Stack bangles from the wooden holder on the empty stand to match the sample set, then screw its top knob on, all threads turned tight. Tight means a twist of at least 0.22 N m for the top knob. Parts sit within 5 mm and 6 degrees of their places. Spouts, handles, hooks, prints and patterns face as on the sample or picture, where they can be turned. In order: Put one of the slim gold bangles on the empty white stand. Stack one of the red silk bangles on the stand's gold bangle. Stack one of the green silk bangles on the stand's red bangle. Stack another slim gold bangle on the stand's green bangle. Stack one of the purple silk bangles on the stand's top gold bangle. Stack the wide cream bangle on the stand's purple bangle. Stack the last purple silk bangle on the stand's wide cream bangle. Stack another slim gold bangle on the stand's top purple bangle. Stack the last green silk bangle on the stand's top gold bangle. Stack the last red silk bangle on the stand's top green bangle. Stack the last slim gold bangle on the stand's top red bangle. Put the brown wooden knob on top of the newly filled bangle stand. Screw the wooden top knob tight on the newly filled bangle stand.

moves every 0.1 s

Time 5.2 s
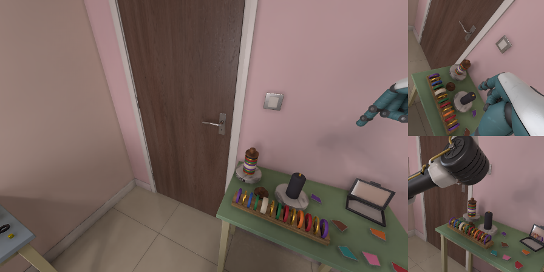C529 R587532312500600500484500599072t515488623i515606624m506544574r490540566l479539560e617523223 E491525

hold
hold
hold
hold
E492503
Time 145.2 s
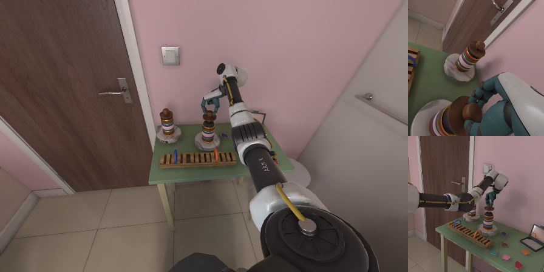C541 R512607422500600500407500538024t515526624i524565626m506564625r490542556l478542551e537577338 E459538

hold
hold
R499498498
R499500498
R499502498
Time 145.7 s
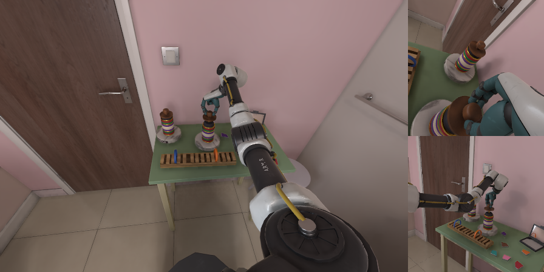C541 R511608422500600500407500538024t515526624i524565626m506564625r490542556l478542551e537577338 E459538

R500504499501500500500
R500504499
R499504498
R499504498
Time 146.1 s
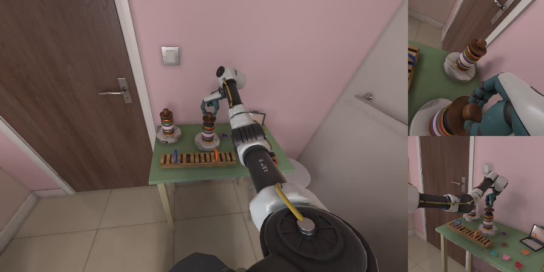C541 R511610422500600501407500538024t515526624i524565626m506564625r490542556l478542551e537578338 E459538

R499504498
R500504498
R500503498
R500503498
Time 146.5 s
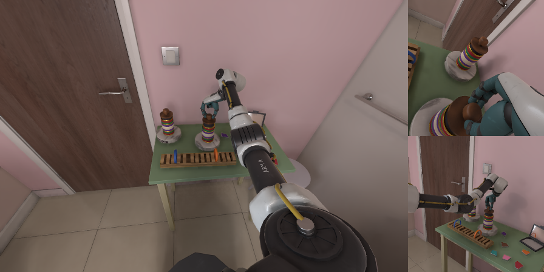C541 R511613422500600501407500538024t515526624i524565626m506564625r490542556l478542551e537579337 E459538

R500503498i498489497m500493498r500501500
R500504497
R500502497
R500498498
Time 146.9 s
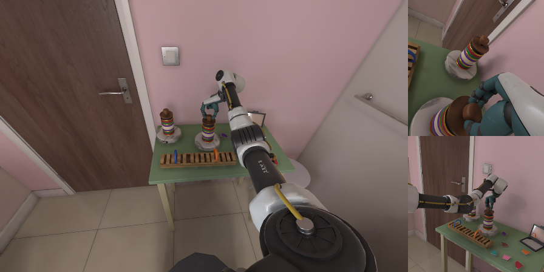C541 R511614423500600501407500538024t515525624i524564626m506564625r490543556l478542551e537580338 E459538

hold
hold
hold
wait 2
R500498498500505500500
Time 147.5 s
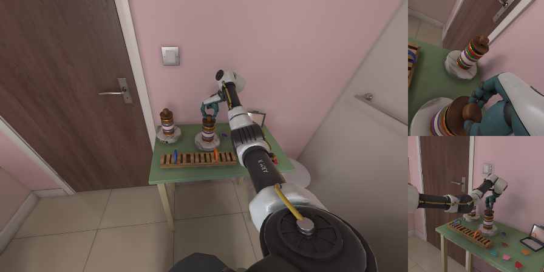C541 R511614423500600501408500538024t515525624i524564626m506564625r490543556l478542551e536579338 E459538

R500498498500513500500
R500498498500526500500
R500498498500536500500
R499498497500543500500
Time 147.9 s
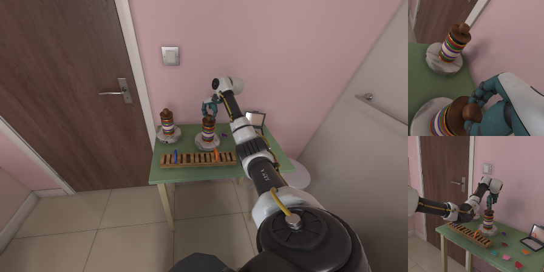C541 R511614423500600500424500565024t514525624i524564626m506564625r490543556l478542551e542589333 E459538

R499498498500548501500
R499498498500551501500
R499498498500552500500t504518496
R499498498500554500500
